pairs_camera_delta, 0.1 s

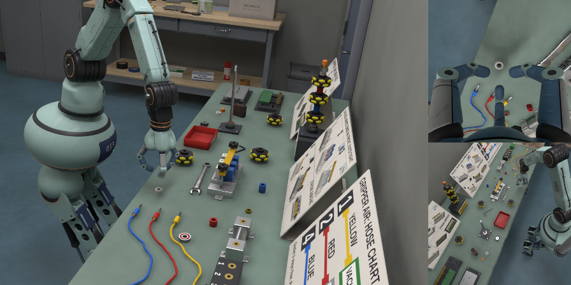R -167 92 1416, -8 90 42, 96 17 -20, 37, tips 0 -27 133, 23 13 133, -23 13 133. Base. Camera 755, 8 -91 -42

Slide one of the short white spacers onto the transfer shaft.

position x=+0 y=+4 z=+1 rotation rx=-0.3 ry=+0.0 rz=+0.0 grip=+1 thumb thumb_x=+0 thumb_y=+0 thumb_z=+0 index index_x=+1 index_y=+0 index_z=+0 middle middle_x=+0 middle_y=+0 middle_z=+0 | base forward=+0 left=+0 turn_left=+0.0
